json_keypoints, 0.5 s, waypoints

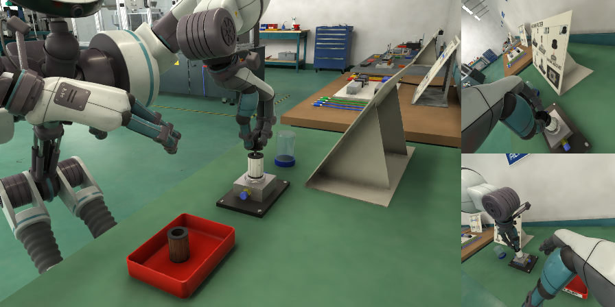R 505 -41 203, -30 65 -69, 90 43 1, 119, tips 22 -14 152, 30 130 154, 6 130 154. L 564 216 140, -1 0 -100, 7 -100 0, 15, tips 22 -39 153, 34 -76 155, 9 -73 154. Camera 1020 -345 393, -64 68 -37, 73 68 -2
{"right": {"points": [540.9, -119.5, 285.8, 441.8, -70.7, 201.9, 567.4, -11.1, 203.4], "thumb": [21.7, -13.6, 151.9], "index": [29.8, 129.7, 153.6], "middle": [5.7, 130.1, 154.4]}, "left": {"points": [564.3, 216.0, 259.9, 564.9, 198.5, 139.9, 562.3, 233.2, 139.9], "thumb": [21.9, -39.2, 152.6], "index": [34.0, -76.1, 154.8], "middle": [9.4, -72.8, 154.1]}}

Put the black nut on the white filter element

{"right": {"points": [541.8, -118.8, 285.9, 442.0, -71.1, 202.4, 567.2, -10.8, 202.8], "thumb": [21.9, -13.0, 151.9], "index": [29.7, 129.7, 153.6], "middle": [5.8, 129.5, 154.4]}, "left": {"points": [564.1, 216.4, 257.9, 564.4, 205.7, 137.9, 562.9, 226.1, 137.9], "thumb": [25.4, -53.3, 148.6], "index": [31.9, -64.7, 150.9], "middle": [9.3, -70.8, 152.9]}}
